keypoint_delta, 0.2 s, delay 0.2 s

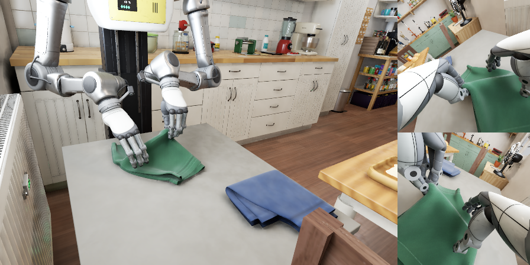R -168 374 635, 21 97 10, 57 -4 -82, 90, tips 10 -2 133, 25 104 135, 7 104 135, -11 105 131. L -72 326 692, -5 100 -7, -50 4 87, 0, tips 18 -47 132, 18 -63 136, 6 -57 134, -11 -53 132. Base. Camera 414, 3 41 91, 100 -7 0

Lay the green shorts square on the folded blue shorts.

R502502497509495505503498511t500503500i500498500m500498500r500498500 L497493496502500503501500503t503475488i504523490m500507497r500500500 B500500500
